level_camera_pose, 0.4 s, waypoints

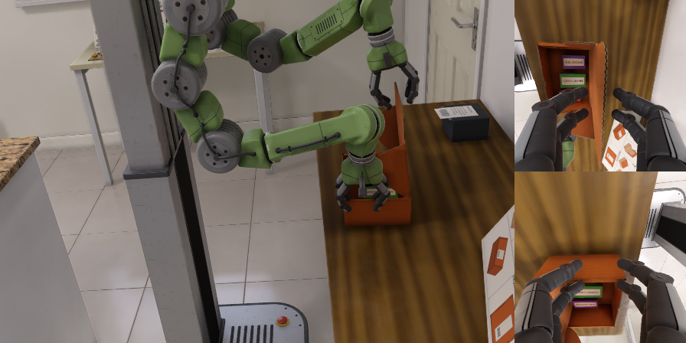R 172 763 1176, 3 95 30, -99 0 11, 49, tips 18 -33 147, 18 33 147, -18 34 147, -18 -33 146. L 288 571 1327, 24 97 -2, 96 -24 -10, 36, tips 18 26 147, 18 -26 146, -18 -26 147, -18 26 146. Base. Camera 849, -5 49 87, 99 11 0
R543691544503595530401500511049t500500500i500500500m500500500r500500500 L572643582524597498596476490036t500500500i500500500m500500500r500500500 B500500500

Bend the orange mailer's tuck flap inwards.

R543694544503596528401500511050t500501500m500493501r500499501 L574644582548588495587452490021t500491500i500508500m500508500r500494500
